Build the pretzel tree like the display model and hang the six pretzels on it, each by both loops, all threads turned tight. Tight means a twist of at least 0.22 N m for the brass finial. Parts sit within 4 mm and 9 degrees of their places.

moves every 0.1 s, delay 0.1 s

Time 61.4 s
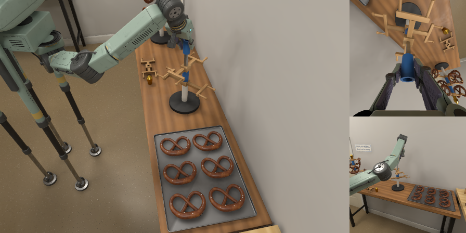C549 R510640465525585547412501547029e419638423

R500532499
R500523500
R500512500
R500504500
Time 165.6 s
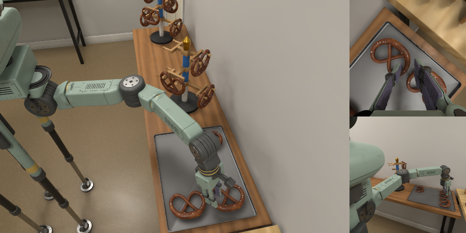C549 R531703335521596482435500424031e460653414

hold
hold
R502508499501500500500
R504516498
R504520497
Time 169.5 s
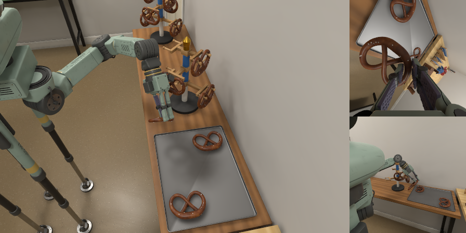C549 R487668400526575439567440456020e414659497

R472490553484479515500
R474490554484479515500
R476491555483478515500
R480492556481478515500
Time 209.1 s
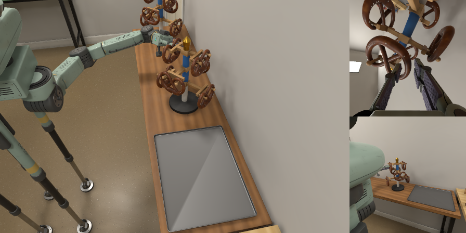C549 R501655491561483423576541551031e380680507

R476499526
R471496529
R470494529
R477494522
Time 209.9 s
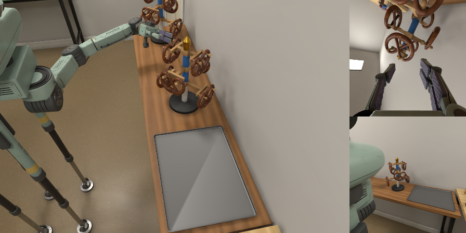C549 R484653509561483423575541551060e372678508

hold
hold
hold
hold
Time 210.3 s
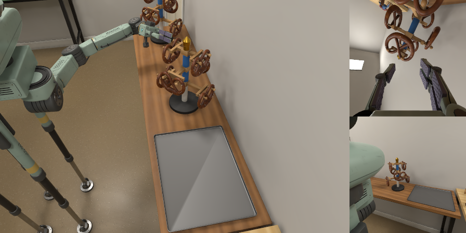C549 R484653509561483423575541551060e372678508

hold
hold
hold
hold
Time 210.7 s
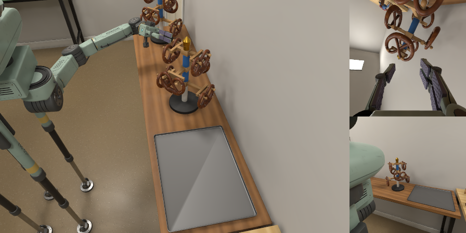C549 R484653509561483423575541551060e372678508

done
